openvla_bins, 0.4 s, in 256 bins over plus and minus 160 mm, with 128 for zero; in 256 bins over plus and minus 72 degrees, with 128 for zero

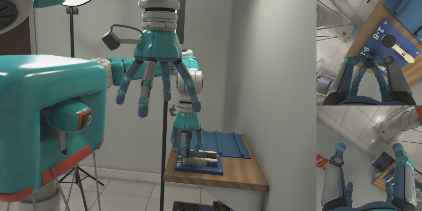R -2 -6 494, -4 98 21, 29 -19 94, 126, tips 0 -73 123, 72 0 123, 0 72 123, -72 0 123. L 84 141 824, -3 98 21, 30 -19 93, 21, tips 0 17 124, 17 0 124, 0 -18 123, -17 0 124. Base. Camera 355, 3 -98 -21

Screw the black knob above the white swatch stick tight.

128 128 128 128 128 128 255 128 128 128 128 128 128 128 128 128 128 128 128 128 128 128 128 129 128 9 128 125 126 121 128 124 128 133 125 133 128 124 128 128 128
